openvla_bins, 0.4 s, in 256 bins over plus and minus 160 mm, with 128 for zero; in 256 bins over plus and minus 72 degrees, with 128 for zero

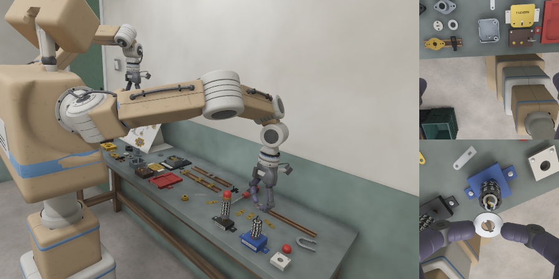R 149 207 775, -13 94 30, 29 33 -90, 23, tips 0 -21 130, 0 18 130. L -354 -170 1182, -8 95 32, 71 28 -65, 126, tips 0 75 146, 0 -74 147. Base. Camera 569, 7 -95 -32

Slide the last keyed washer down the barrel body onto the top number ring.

131 130 128 128 128 128 17 128 128 128 128 128 128 128 128 128 128 128 128 255 128 128 128 128 128 128 128 128 128
